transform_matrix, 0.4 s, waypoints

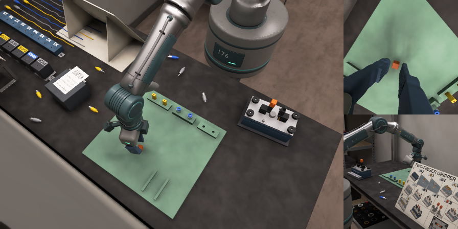R 740 -78 53, -1 1 -100, -93 -37 1, 27. Base. Camera 948 195 810, -41 -27 -87, -53 85 -1
matrix: 0.373 -0.928 -0.010 0.740 -0.928 -0.373 0.006 -0.078 -0.010 0.007 -1.000 0.053; gripper: 0.027
base: 0.000 0.000 0.000

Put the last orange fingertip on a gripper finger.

matrix: 0.350 -0.937 -0.001 0.740 -0.937 -0.350 0.008 -0.072 -0.008 -0.002 -1.000 0.047
